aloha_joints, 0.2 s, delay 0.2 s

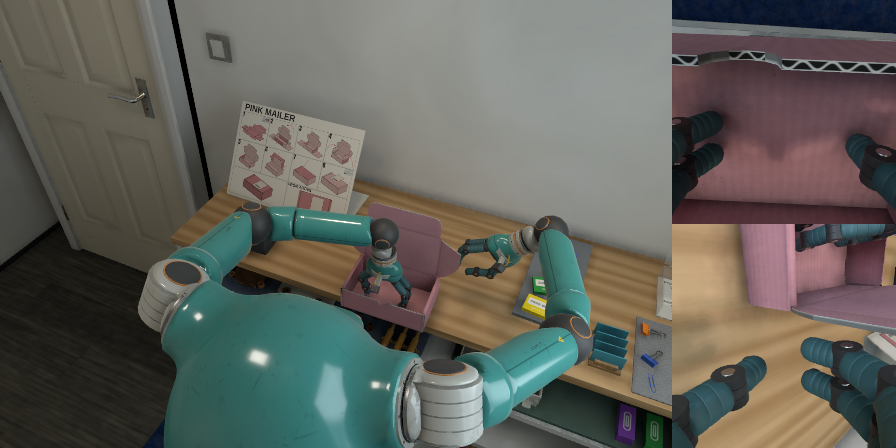R joints 65 44 -43 56 109 -81 -77, 575 -162 929, -3 70 -71, -2 71 71, 22, tips 0 -20 145, 12 19 147, -12 19 147. L joints 76 28 -71 86 68 -83 -17, 475 10 840, 12 -2 -99, 0 100 -2, 79, tips 0 49 145, 12 -47 147, -12 -48 147. Torso joints 486. Base. Camera -424 -282 1890, 68 33 -65, 42 -91 -1
[1.331, 0.480, -1.241, 1.493, 1.180, -1.451, -0.305, 0.63, 0.000, 0.049, 0.145, 0.012, -0.047, 0.147, -0.012, -0.048, 0.147, 1.140, 0.772, -0.746, 0.975, 1.908, -1.408, -1.338, 0.17, 0.000, -0.020, 0.145, 0.012, 0.019, 0.147, -0.012, 0.019, 0.147, 0.486, 0.000, 0.000, 0.000]

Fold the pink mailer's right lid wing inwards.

[1.335, 0.458, -1.264, 1.474, 1.160, -1.460, -0.292, 0.68, 0.000, 0.049, 0.145, 0.012, -0.061, 0.147, -0.012, -0.048, 0.147, 1.010, 0.903, -0.752, 1.396, 1.901, -1.264, -1.117, 0.18, 0.000, -0.020, 0.146, 0.012, 0.019, 0.147, -0.012, 0.019, 0.147, 0.485, 0.000, 0.000, 0.000]
